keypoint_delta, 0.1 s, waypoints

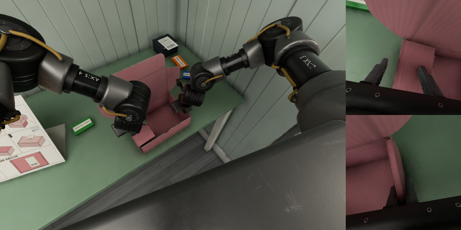R 21 657 453, -25 90 35, 82 0 57, 9. L -176 583 315, -26 89 37, 81 0 58, 66. Base. Head -20 58. Camera 684, 0 85 53, 100 0 0

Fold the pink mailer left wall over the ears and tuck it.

R502513499500498508492497503 L496538501502500500502501499 B500500500 E501500
